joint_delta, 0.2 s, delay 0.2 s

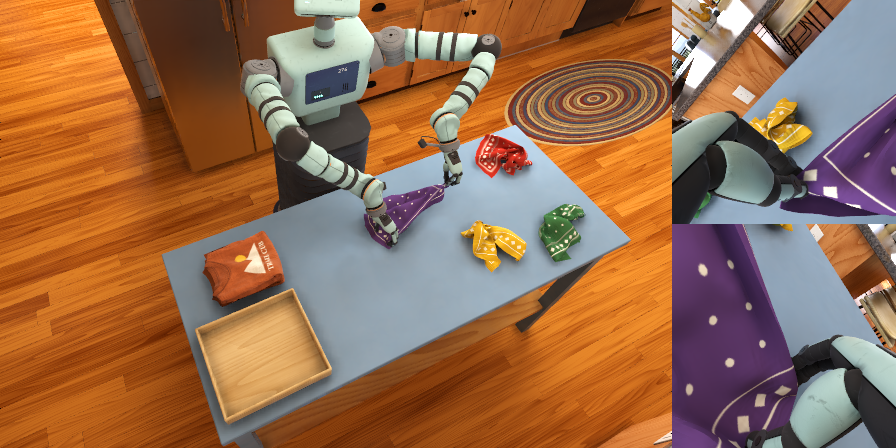R joints 99 26 -116 84 71 -43 95, 532 -1 856, -9 -4 -100, 93 34 -10, 51, tips 13 8 104, 18 72 105, 3 72 105. L joints 88 76 -94 121 69 -71 106, 493 245 973, 0 1 -100, -100 -10 0, 0, tips 13 -32 106, 18 -43 106, 5 -43 106. Torso joints 275. Base. Camera 1184 -519 2098, -50 26 -82, 42 91 3

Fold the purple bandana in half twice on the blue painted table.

R494502502499485506501496t500502500i500499501m500499500 Lt502474489i498515493m499509495 B500500500
